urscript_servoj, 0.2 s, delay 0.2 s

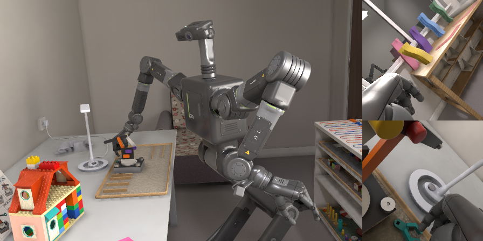R joints -25 116 -43 103 103 18 11, 302 -564 53, 0 0 -100, 100 -8 0, 7, tips 15 31 125, 15 62 125, 6 44 74, -10 40 66, -22 40 60. L joints 8 119 -62 126 62 -89 158, 46 622 170, -37 25 -89, 52 -74 -42, 35, tips 15 -12 124, 15 -81 125, 7 -44 74, -10 -41 66, -22 -39 60. Torso joints 283. Base. Camera 665 1323 696, -35 -90 -24, -92 38 -7
servoj([-0.4276, 2.0159, -0.7473, 1.7931, 1.7981, 0.3173, 0.1835]) # right
rq_move(237) # right
set_thumb([0.015, 0.031, 0.125]) # right
set_index([0.015, 0.062, 0.125]) # right
set_middle([0.006, 0.044, 0.074]) # right
set_ring([-0.010, 0.040, 0.066]) # right
set_little([-0.022, 0.040, 0.060]) # right
servoj([0.1344, 2.0849, -1.0866, 2.2016, 1.0904, -1.5518, 2.7554]) # left
rq_move(162) # left
set_thumb([0.015, -0.012, 0.124]) # left
set_index([0.015, -0.081, 0.125]) # left
set_middle([0.007, -0.044, 0.074]) # left
set_ring([-0.010, -0.041, 0.066]) # left
set_little([-0.022, -0.039, 0.060]) # left
set_torso([0.283])
set_base([0.000, 0.000, 0.0000])

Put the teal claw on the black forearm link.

servoj([-0.4603, 1.9631, -0.7084, 1.7634, 1.8024, 0.3096, 0.1353]) # right
rq_move(236) # right
set_thumb([0.015, 0.031, 0.124]) # right
set_little([-0.021, 0.040, 0.060]) # right
rq_move(161) # left
set_middle([0.006, -0.044, 0.073]) # left
set_ring([-0.010, -0.041, 0.065]) # left
set_little([-0.021, -0.039, 0.060]) # left
